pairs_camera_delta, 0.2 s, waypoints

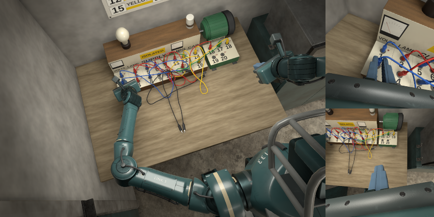R 317 -138 864, -17 -17 97, 83 -55 5, 0. L -188 -121 1227, -31 -42 85, 88 -47 9, 11. Base. Camera 2051, -8 -33 -94

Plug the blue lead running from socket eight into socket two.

R: position x=+0 y=+0 z=+0 | L: position x=+0 y=+3 z=+6 rotation rx=+0.0 ry=+0.0 rz=-0.1 grip=-11 | base forward=+0 left=+0 turn_left=+0.0
